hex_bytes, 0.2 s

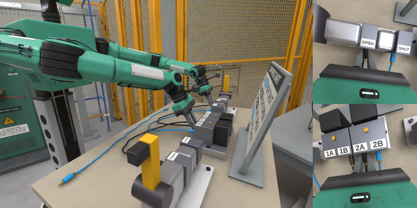R 146 284 575, 44 88 -17, -54 10 -84, 14. L 313 284 835, 38 89 -25, -55 0 -84, 14. Camera 352, -2 30 95, 100 5 0

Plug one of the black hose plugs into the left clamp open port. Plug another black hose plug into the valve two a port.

7B68017D98018007FFFF57B08027E6804806800FF9
